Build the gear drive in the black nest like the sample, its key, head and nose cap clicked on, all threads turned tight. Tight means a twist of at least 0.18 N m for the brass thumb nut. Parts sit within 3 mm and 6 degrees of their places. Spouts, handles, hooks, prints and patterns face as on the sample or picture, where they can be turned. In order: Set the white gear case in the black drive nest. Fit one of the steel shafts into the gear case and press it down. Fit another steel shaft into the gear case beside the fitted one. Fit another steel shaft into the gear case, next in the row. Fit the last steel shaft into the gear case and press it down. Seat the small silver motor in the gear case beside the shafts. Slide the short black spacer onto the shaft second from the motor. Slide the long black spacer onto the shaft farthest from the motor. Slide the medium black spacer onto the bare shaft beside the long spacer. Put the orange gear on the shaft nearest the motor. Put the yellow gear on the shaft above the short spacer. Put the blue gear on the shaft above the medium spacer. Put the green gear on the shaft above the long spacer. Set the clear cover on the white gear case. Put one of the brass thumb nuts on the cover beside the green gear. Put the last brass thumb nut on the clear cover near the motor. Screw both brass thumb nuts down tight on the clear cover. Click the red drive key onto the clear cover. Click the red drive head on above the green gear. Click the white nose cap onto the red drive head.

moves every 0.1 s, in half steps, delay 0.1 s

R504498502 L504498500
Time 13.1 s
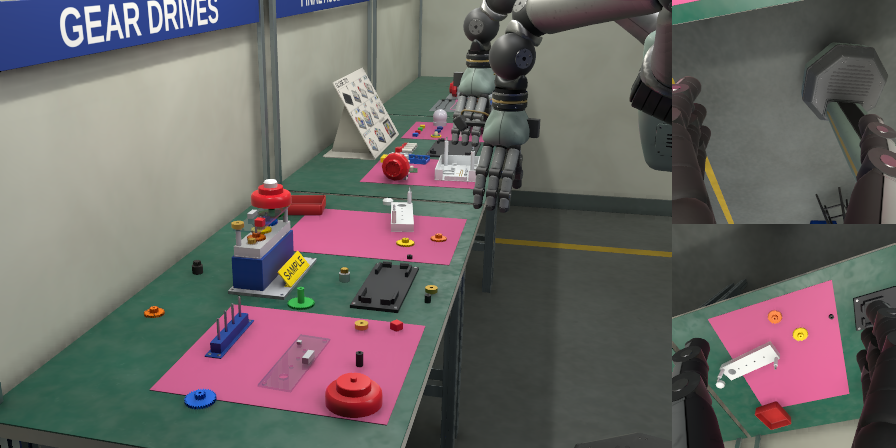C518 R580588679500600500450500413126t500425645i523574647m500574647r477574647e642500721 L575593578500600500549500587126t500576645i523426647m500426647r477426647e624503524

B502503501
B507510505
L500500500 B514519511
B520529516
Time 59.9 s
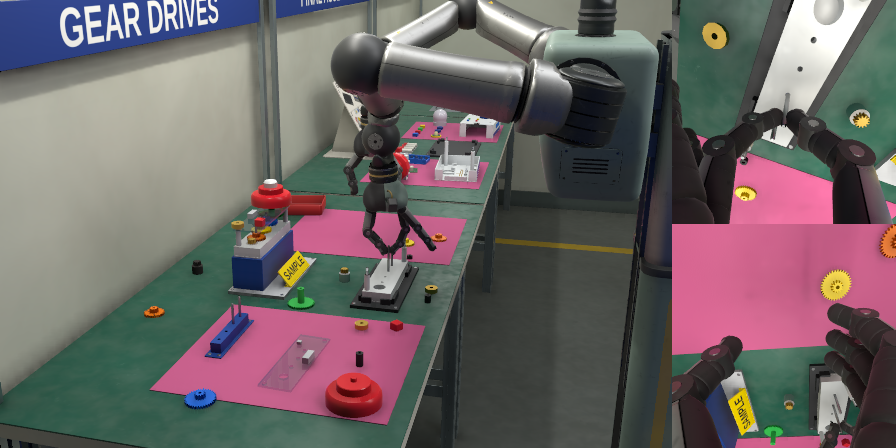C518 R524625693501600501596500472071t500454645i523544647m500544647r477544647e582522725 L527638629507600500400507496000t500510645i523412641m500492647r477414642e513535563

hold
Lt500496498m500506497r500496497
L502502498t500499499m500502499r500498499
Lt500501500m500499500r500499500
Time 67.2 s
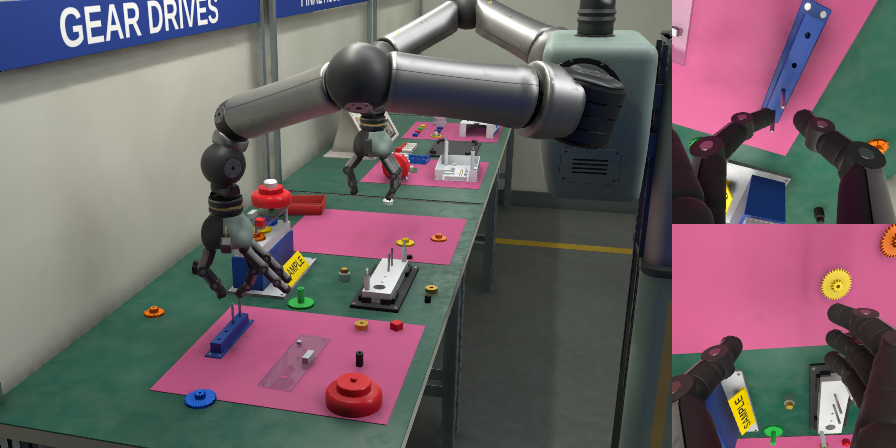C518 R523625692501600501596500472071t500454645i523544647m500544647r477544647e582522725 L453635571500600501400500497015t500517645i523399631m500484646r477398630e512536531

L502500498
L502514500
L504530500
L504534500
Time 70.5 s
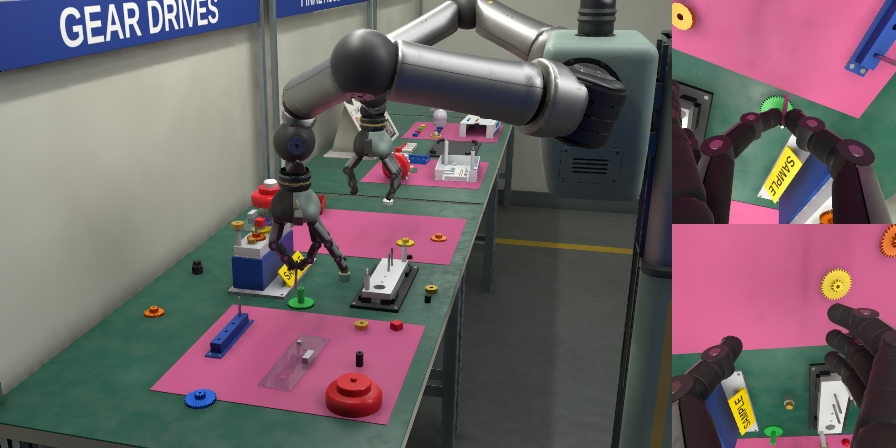C518 R523625692501600501596500472071t500454645i523544647m500544647r477544647e582522725 L486630594499600500400499497000t500509645i523413641m500491647r477413641e513531530

L585496556
L585496556
L583496556e496498548
L585496558e499490558
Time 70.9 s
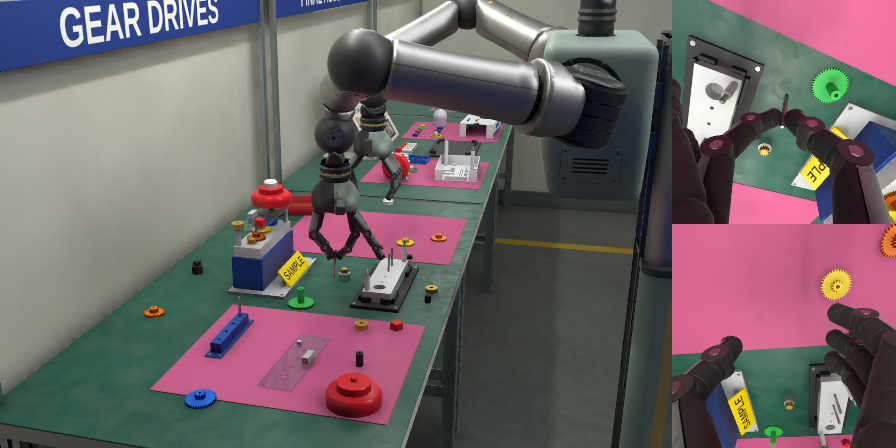C518 R523625692501600501596500472071t500454645i523544647m500544647r477544647e582522725 L504630606499600501400499496000t500509645i523413641m500491647r477413641e512531538

L585496558e503478564
L579498552e505482564
L572504544e503500556
L552514533e500512544
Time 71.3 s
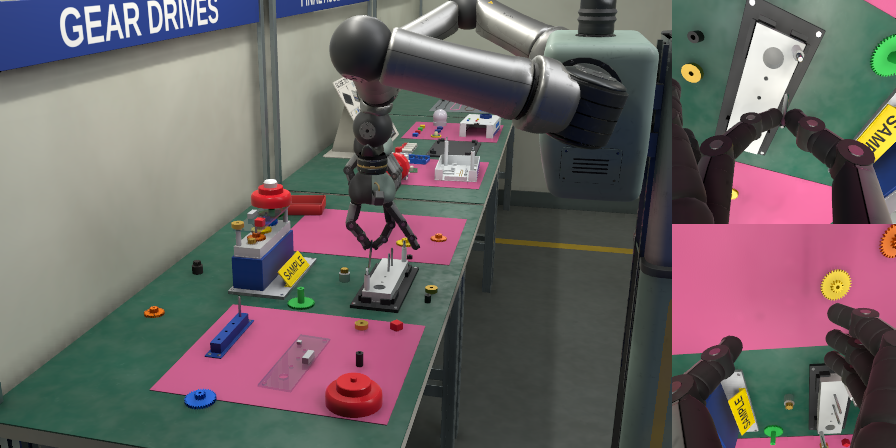C518 R524625693501600501596500472071t500454645i523544647m500544647r477544647e582522725 L521630618499600500400499496000t500509645i523413641m500491647r477413641e513528552

L533524520
L516518509
hold
hold
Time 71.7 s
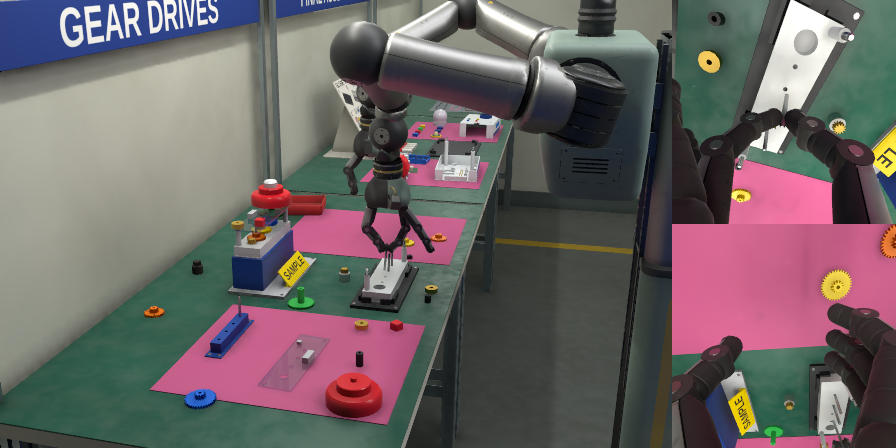C518 R523625693501600501596500472071t500454645i523544647m500544647r477544647e582522725 L526634622499600500400499496000t500509645i523413641m500491647r477413641e513530556

hold
L498508496502500492500
L494518494503498484500
L496516494501500488500
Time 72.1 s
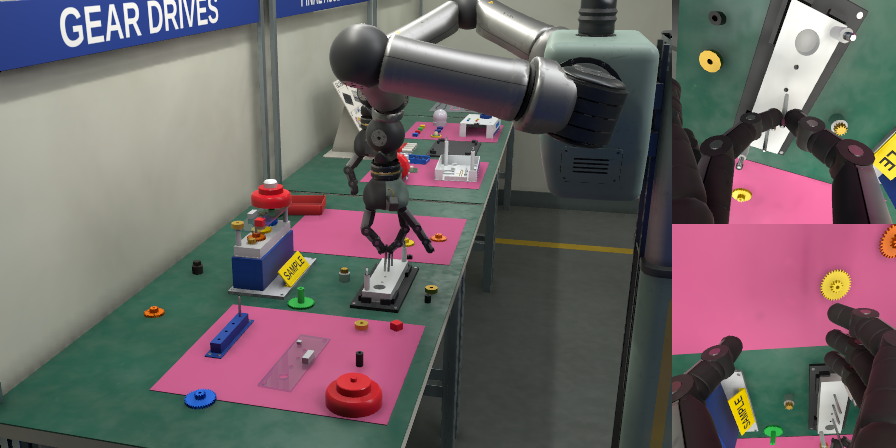C518 R524625693501600501596500472071t500454645i523544647m500544647r477544647e582522725 L525636621505600501400505496000t500509645i523413641m500491647r477413641e512533554

L498508498500500496500
L504506500
L504506500
hold
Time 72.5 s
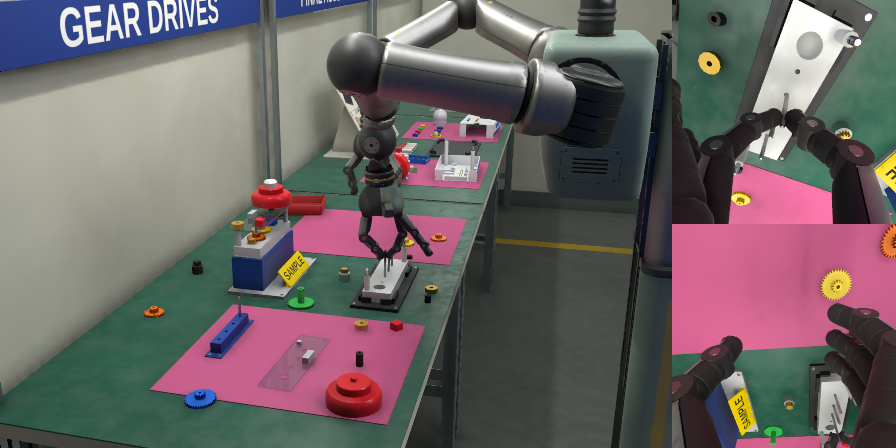C518 R524625693501600501596500472071t500454645i523544647m500544647r477544647e582522725 L525637621507600501400507496000t500509645i523413641m500491646r477413641e511534554

L500500498
hold
hold
L502502498t500496499m500507498r500497498
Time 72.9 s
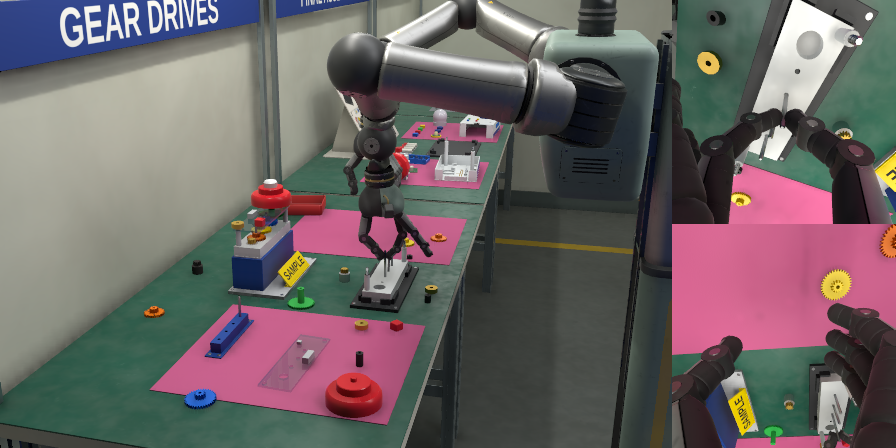C518 R523625693501600501596500472071t500454645i523544647m500544647r477544647e582522725 L525638621507600501400507496000t500509645i523413641m500491646r477413641e511534554

Lt500499499m500502499r500499499
Lt500501500m500499500r500499500
L502500498
L502498498t500501500m500499500
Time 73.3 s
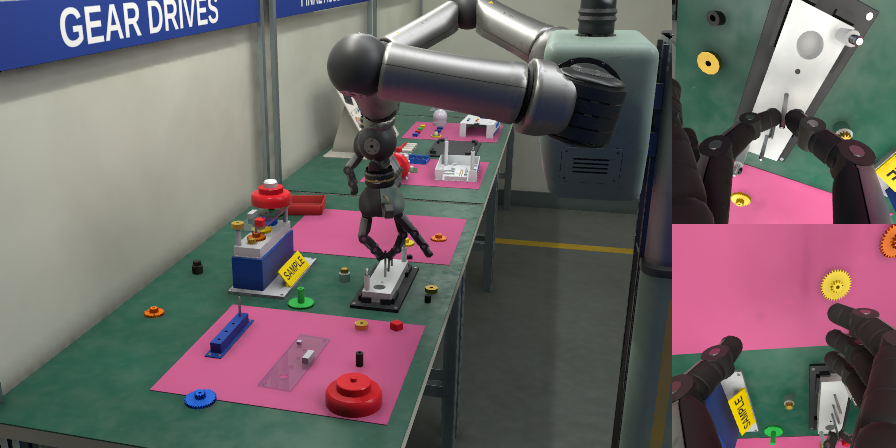C518 R523625693501600501596500472071t500454645i523544647m500544647r477544647e582522725 L525638621507600501400507496003t500510645i523413641m500490647r477413642e511535554

L502496498t500501500r500499500
L502490498t500504500i500499499m500497500r500499499
L502484498500500502500t500507500i500494496m500494500r500495496
L502482498500500504500t500510500i500490493m500491500r500490493
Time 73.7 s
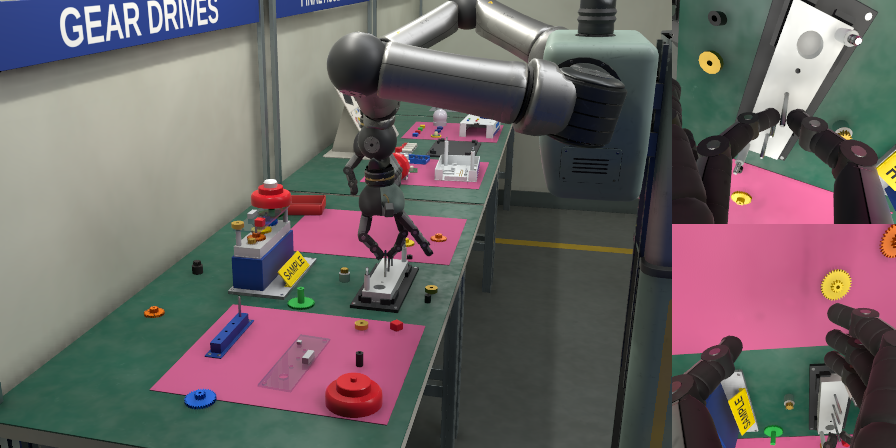C518 R523625693501600501596500472071t500454645i523544647m500544647r477544647e582522725 L525636621507600501400507496008t500513645i523412640m500487647r477414642e512533554

L502482498t500512500i500489492m500489500r500490493
L502482498500500502500t500513500i500491492m500488500r500486489
L502482498500500502500t500513500i500493494m500488500r500491493
L506484498500500504500t500513500m500488500r500493494
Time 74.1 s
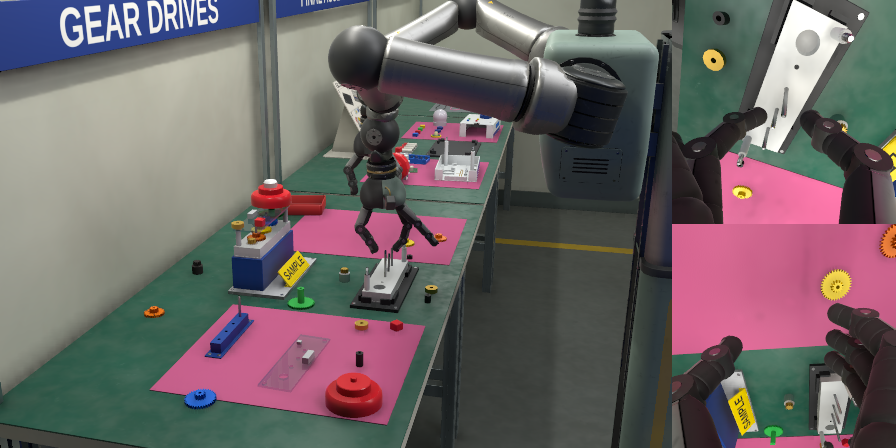C518 R523625693501600501596500472071t500454645i523544647m500544647r477544647e582522725 L525632621505600501400505496035t500527645i523401632m500474647r477402633e512531554

L510488498t500513500m500488500
L516492499500500502500t500512500m500488500
L518496499500500502500t500509500r500499499
L518498499500498504500
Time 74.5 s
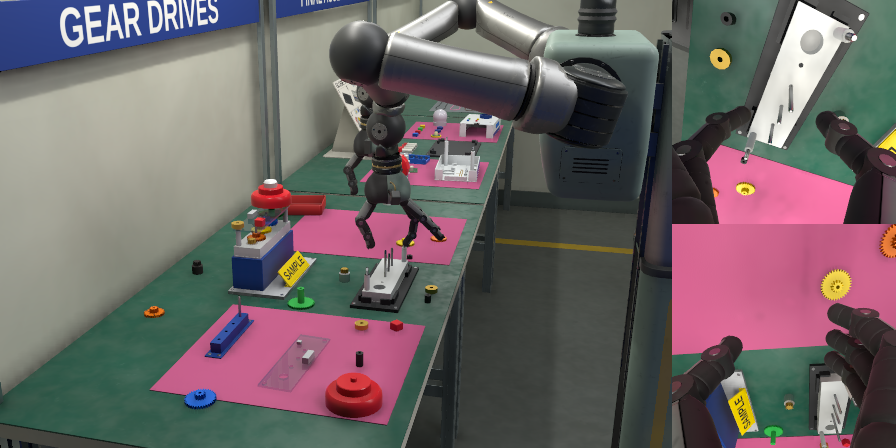C518 R523625693501600501596500472071t500454645i523544647m500544647r477544647e582522725 L528631621502600501400503496061t500540645i523398630m500461647r477398630e512530554

L518500499
L520500499498500502500i500499500
L520500499498500502500
L518500499500500502500
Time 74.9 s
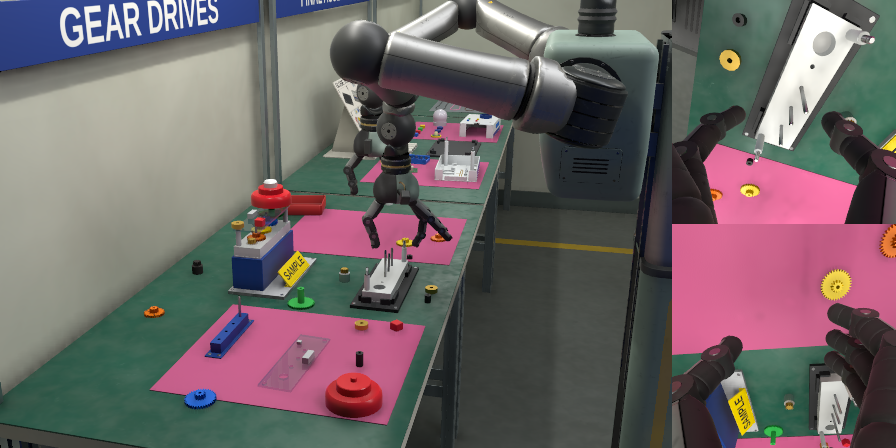C518 R523625693501600501596500472071t500454645i523544647m500544647r477544647e582522725 L532631622500600500400500495065t500542645i523397629m500459647r477398629e513530557

L518500497500500502500
L512500497500500502500i500499499
hold
hold
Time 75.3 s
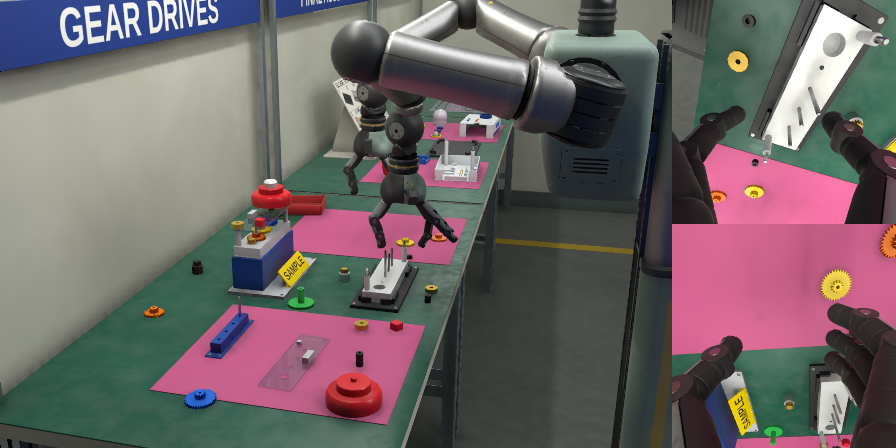C518 R523625693501600501596500472071t500454645i523544647m500544647r477544647e582522725 L534631622499600501400499495065t500542645i523399630m500459647r477398629e513530558

L508500500
L516502501
L514502501e502498510
L508504500
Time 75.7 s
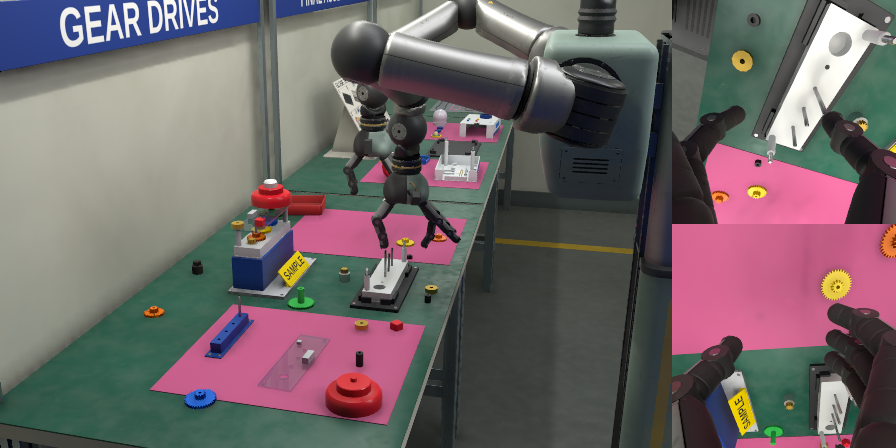C518 R523625693501600501596500472071t500454645i523544647m500544647r477544647e582522725 L536632622499600501400499495065t500542645i523399630m500459647r477398629e513530560

L504506498
L502510496
L502512496
L502512496
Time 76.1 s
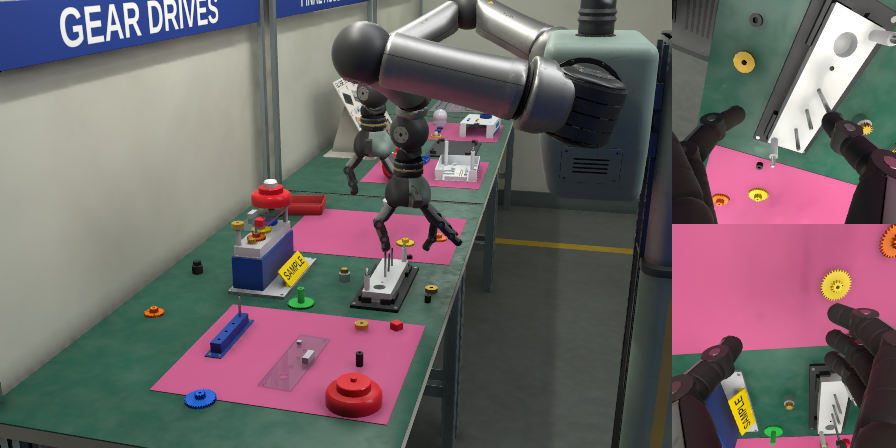C518 R523625693501600501596500472071t500454645i523544647m500544647r477544647e582522725 L536634622499600501400499495065t500542645i523399630m500459647r477398629e513531560

L502516496
L502518496
L502518494
L504520494
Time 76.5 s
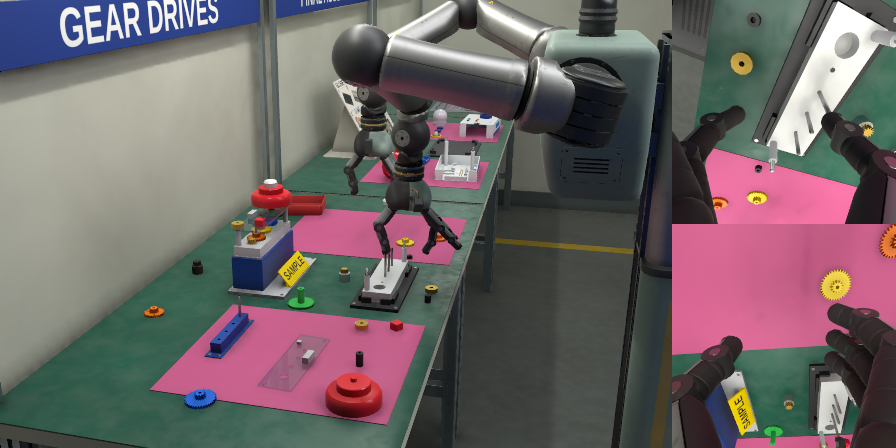C518 R524625693500600501596500472071t500454645i523544647m500544647r477544647e582522725 L536635622498600501400498495065t500542644i523399630m500459647r477398629e513532561

L504522494t500502501
L504524494
L506522494
L506520494t500502501
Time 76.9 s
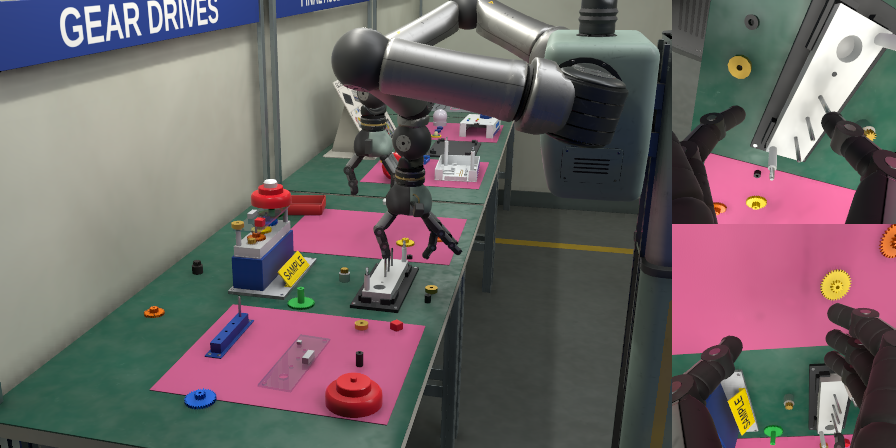C518 R524625693501600501596500472071t500454645i523544647m500544647r477544647e582522725 L536638622497600501400497495065t500542644i523399630m500459647r477398629e513534561

Lt500502501
hold
hold
L504498494t500499501i500499499m500502500
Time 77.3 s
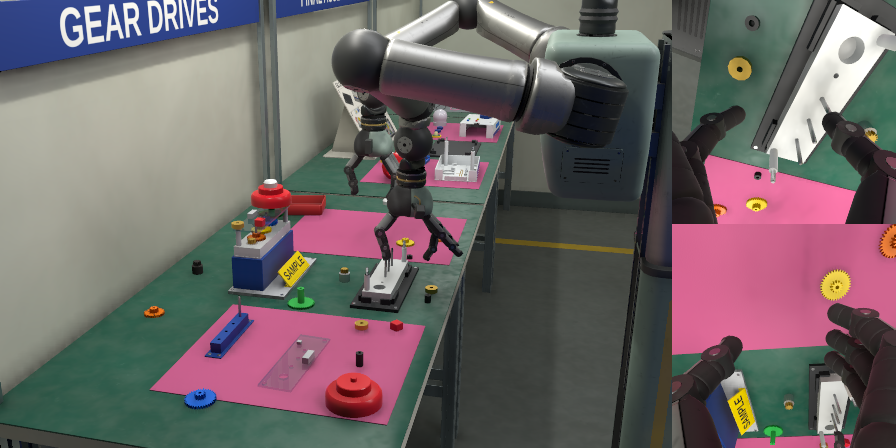C518 R524625693500600501596500472071t500454645i523544647m500544647r477544647e582522725 L536638622496600501400496495066t500543644i523399630m500459647r477398629e513534561

L500482492t500495501m500505500
L477462483t500491501m500509500
L453450472t500488500m500511500
L430462459t500488500m500512500
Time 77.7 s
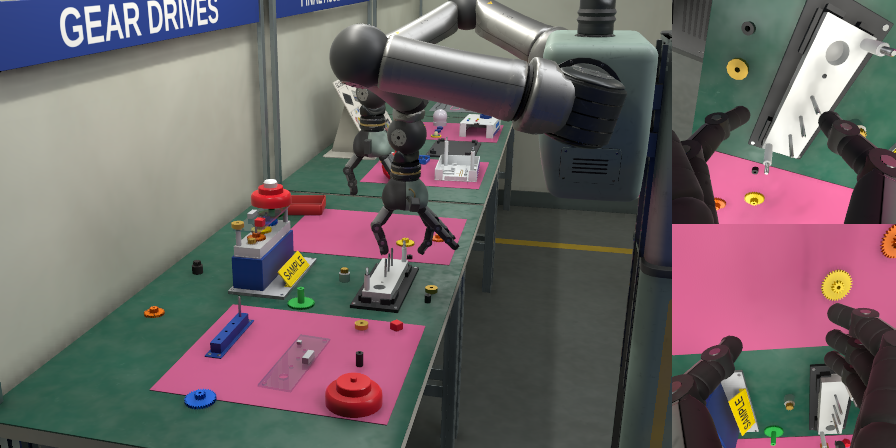C518 R523625693501600501596500472071t500454645i523544647m500544647r477544647e582522725 L531631618499600501400499495052t500536645i523399631m500467647r477398629e513529554

L418484452t500488500m500512500e499486436
L411500450t500488500m500512500e501492446
L410506452m500504500
L412508452t500489497i500499499m500515495r500502502
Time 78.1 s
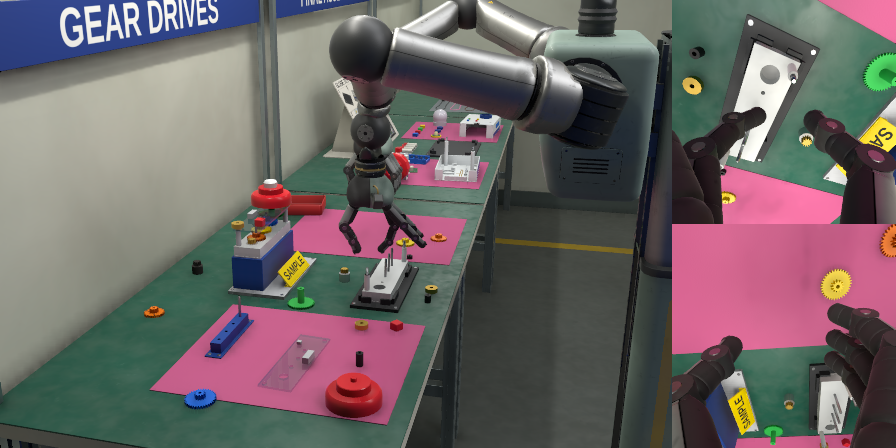C518 R523625693501600501596500472071t500454645i523544647m500544647r477544647e582522725 L512630608500600501400500495027t500523645i523399631m500479647r477398629e513528541

L411508450t500498500i500498498m500502500r500500499
L411508448t500497500m500503500
L411506450t500490497i500499499m500512496r500501500
L409508450t500476490i500502501m500532483r500502501
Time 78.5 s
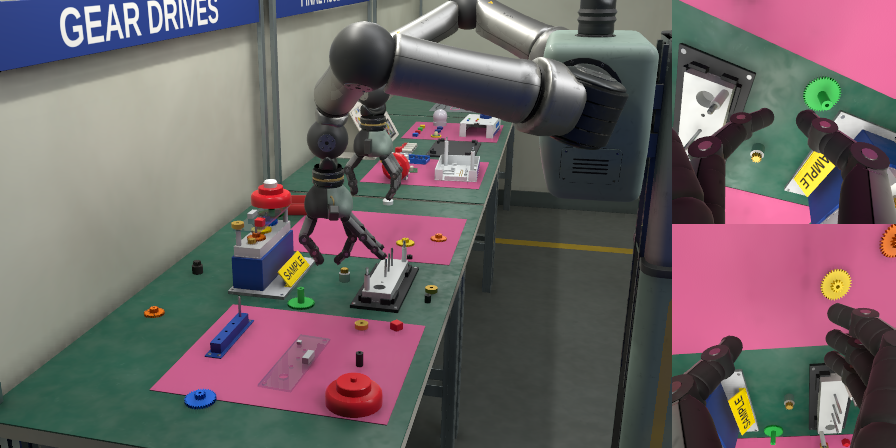C518 R523625692501600501596500472071t500454645i523544647m500544647r477544647e582522725 L492632597500600501400500495014t500518644i523400631m500486645r477401633e513529533

L410508452t500499500i500498498m500499501r500496497
L411508450t500506503i500496496m500488506r500496497
L411506450500502502500i500493494m500487506e497506510
L416506452i500496496m500493502r500496496
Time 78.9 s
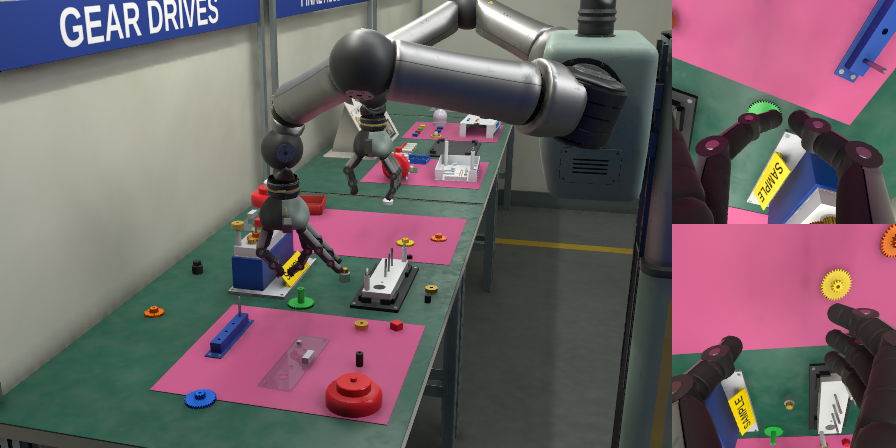C518 R523625692501600501596500472071t500454645i523544647m500544647r477544647e582522725 L471634587500600501400500496011t500515644i523401632m500487646r477400632e512531532

L420504456i500496496
L432506463i500499499e491528524
L449504473t500501500i500499499e491530524
L475502485
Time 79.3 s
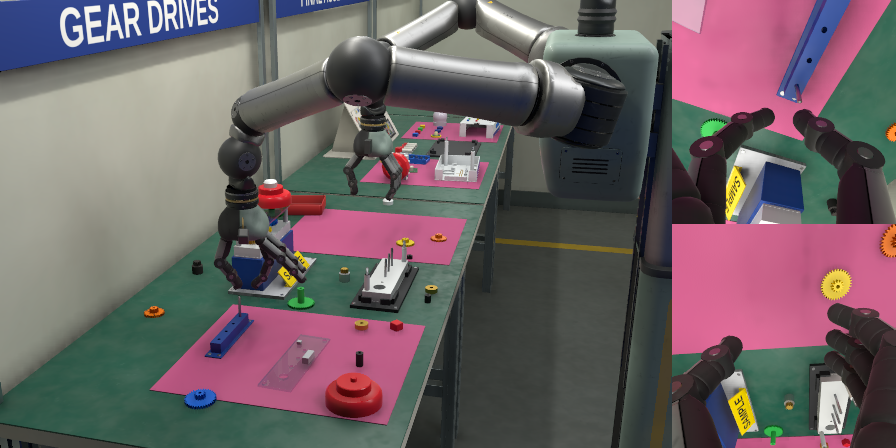C518 R523625692501600501596500472071t500454645i523544647m500544647r477544647e582522725 L456635579500600501400500496015t500517645i523398629m500484646r477398629e511535535

L494498496
hold
hold
hold
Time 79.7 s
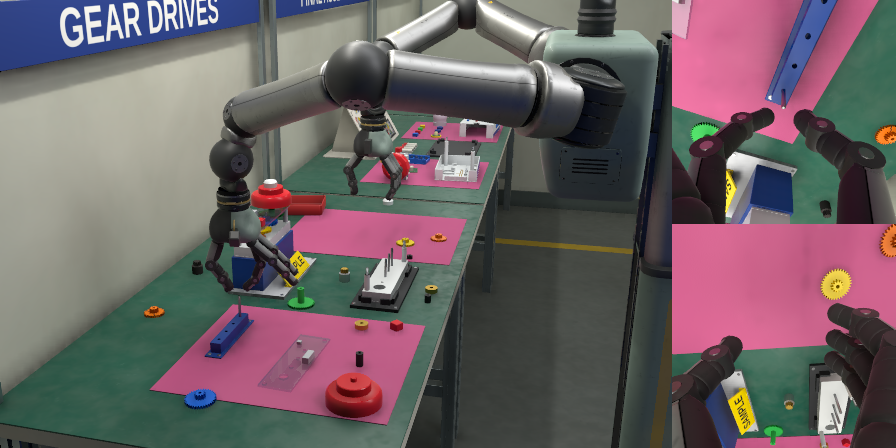C518 R523625692501600501596500472071t500454645i523544647m500544647r477544647e582522725 L455635578499600501400499496016t500518645i523398629m500484646r477398629e511536535

hold
hold
L504500500
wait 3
L504514498
L504528498
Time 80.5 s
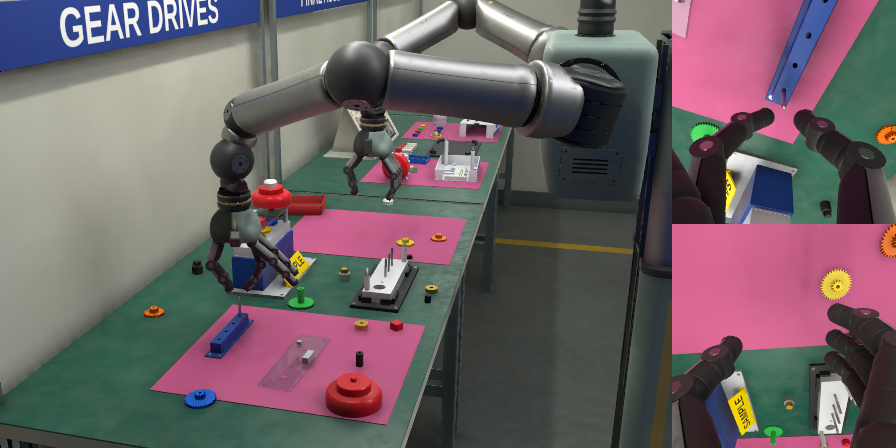C518 R523625692501600501596500472071t500454645i523544647m500544647r477544647e582522725 L455636578499600501400499496016t500518645i523398629m500484646r477398629e511537535

L502534498
L502530500
L502516500
hold
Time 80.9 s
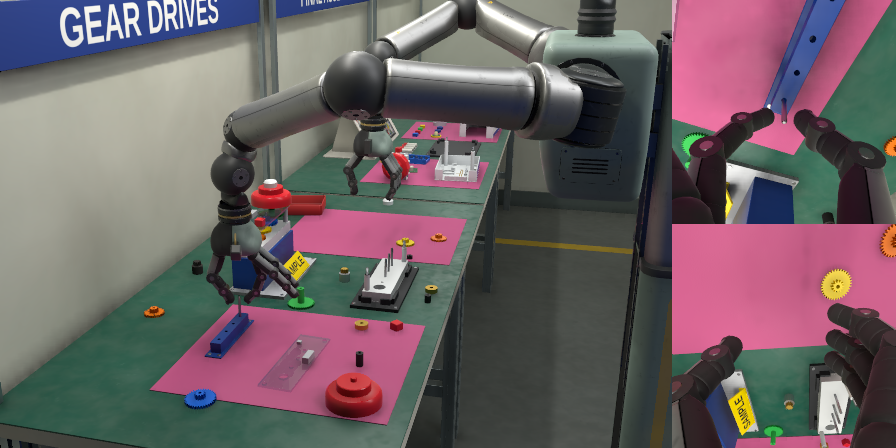C518 R523625692501600501596500472071t500454645i523544647m500544647r477544647e582522725 L455643578499600500400499496016t500518645i523398629m500484646r477398629e510540536

L504498500
hold
Ri500501500r500501500
Rt500495502i500509501m500505501r500509501
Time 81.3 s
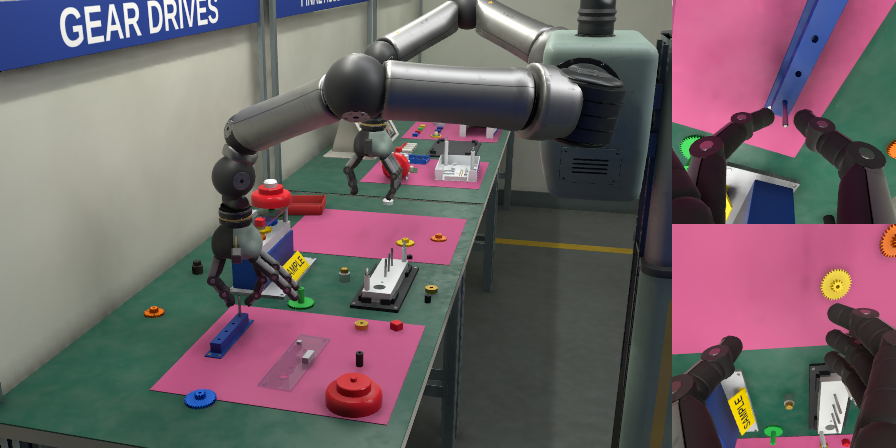C518 R523625692501600501596500472071t500454645i523544647m500544647r477544647e582522725 L455643578499600501400499496016t500518645i523398629m500484646r477398629e510540536

Rt500486503i500523499m500514502r500525499
Rt500477502i500546490m500524501r500547490
Rt500475499i500547484m500525499r500547484
Ri500530488r500528488
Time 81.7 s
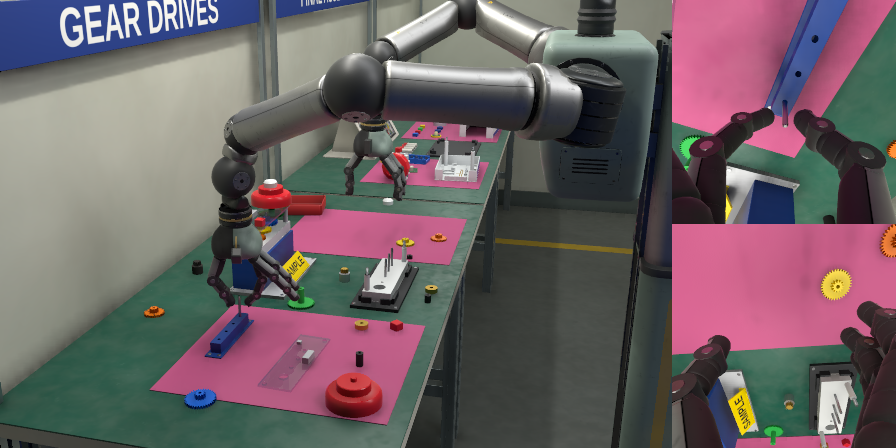C518 R523625692501600501596500472113t500435647i523585641m500566649r477586641e582522725 L455643578499600501400499496016t500518645i523398629m500484646r477398629e510540536

Rt500489498i500514491m500508498r500513491
Ri500508494r500508494
Rt500498499
R502500498t500501500m500499500 Lt500498500m500501500
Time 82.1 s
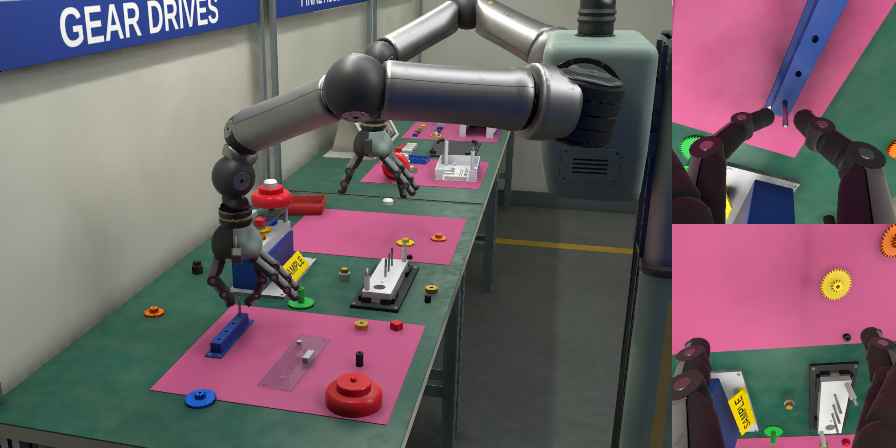C518 R523625692501600501596500472126t500424645i523601631m500574647r477602630e582522725 L455643578499600501400499496016t500518645i523398629m500484646r477398629e510540536

R502512498t500505500m500495500 Lt500495500m500505500
R504524498t500508500m500492500 Lt500495500
R504518498t500510499m500490499 Lt500495500m500505500
Rt500510499m500490499 Lt500495500m500505500
